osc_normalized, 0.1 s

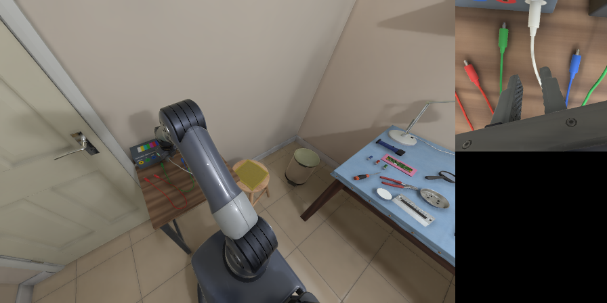R 656 83 86, 25 8 -97, 36 -93 1, 24. Base. Camera 8 110 743, 57 -37 -73, -54 -84 0

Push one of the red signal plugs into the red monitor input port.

[-0.043, 0.135, -0.013, 0.002, -0.007, 0.052, 0.57, 0.000, 0.000, 0.000]
